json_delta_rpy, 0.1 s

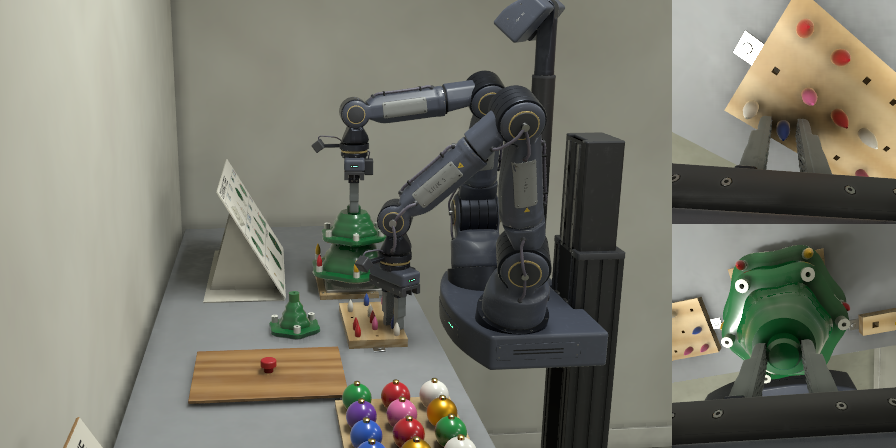R 393 -80 1056, 0 0 -100, -11 -99 0, 33. L 344 243 884, 0 0 -100, 50 -87 0, 24. Base. Camera 605 1850 1524, -8 -96 -26, -100 9 0

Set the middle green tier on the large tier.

{"right": {"position": {"x": 0.1, "y": 0.0, "z": -3.0}, "grip": 0.00}}
